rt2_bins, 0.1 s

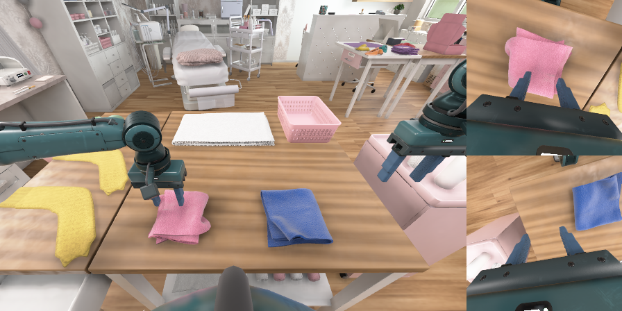R 392 -359 990, 0 0 -100, 1 100 0, 60. L 405 167 881, -2 -1 -100, 0 100 -1, 51. Base. Head 0 40. Camera 114 0 1278, 77 0 -64, 0 -100 0

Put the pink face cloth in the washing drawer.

0 128 128 128 128 128 128 116 129 129 117 128 128 128 136 128 128 128 128 128
